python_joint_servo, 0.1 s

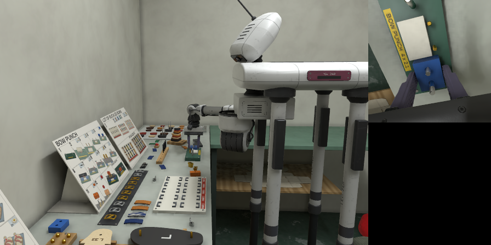R joints 112 98 -94 80 -82 87 58, 426 -567 42, 1 0 -100, 100 -1 1, 45. Torso joints 550. Base. Camera 364 1186 516, 7 -98 -18, -100 -7 -1
arm.servo_j([1.955, 1.702, -1.635, 1.397, -1.427, 1.522, 1.018])
arm.gripper.move(0.045)
torso.move(0.550)
base.move(0.000, 0.000, 0.000)

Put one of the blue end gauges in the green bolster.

arm.servo_j([1.956, 1.701, -1.636, 1.398, -1.428, 1.520, 1.019])
arm.gripper.move(0.056)
